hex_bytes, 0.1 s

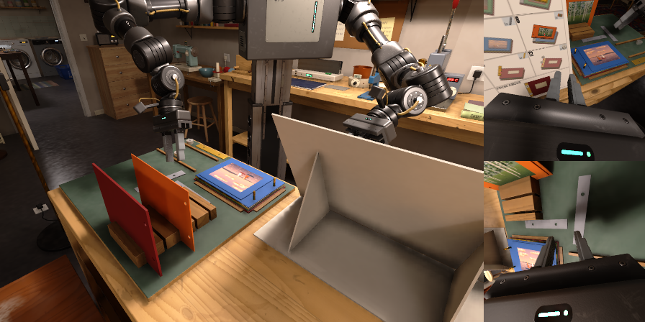R -184 336 631, 10 88 -46, -79 35 50, 38. L 226 278 542, -80 48 -35, -32 15 94, 15. Base. Camera 413, 0 48 88, 100 0 0

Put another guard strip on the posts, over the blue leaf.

83B81E81273E88F820A8A800800800800800800DD7800800800
